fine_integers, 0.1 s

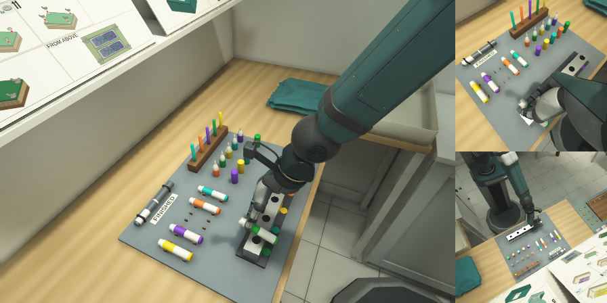R 557 175 901, 16 67 -73, 31 -73 -60, 3, tips 15 34 124, 16 61 125, 6 44 67. Camera 434 451 1383, 38 -62 -68, -87 -49 -4
55684,17520,90111,-23948,-3147,-3404,340,1494,3391,12441,1554,6053,12548,642,4408,6683

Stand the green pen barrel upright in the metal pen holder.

55205,17526,91448,-22997,-4525,-6181,0,1620,4656,11985,1762,4754,12129,638,4402,6517
